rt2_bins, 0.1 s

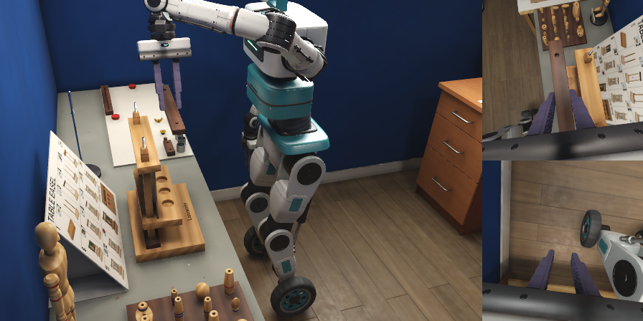R 21 -341 467, 0 0 -100, 0 100 0, 36. L 498 373 1193, 0 34 -94, 100 -1 -1, 31. Base. Camera 661 1472 1728, -26 -80 -54, -95 30 3

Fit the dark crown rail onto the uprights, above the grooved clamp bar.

0 128 128 128 128 128 128 183 137 129 128 128 128 128 213 128 128 128
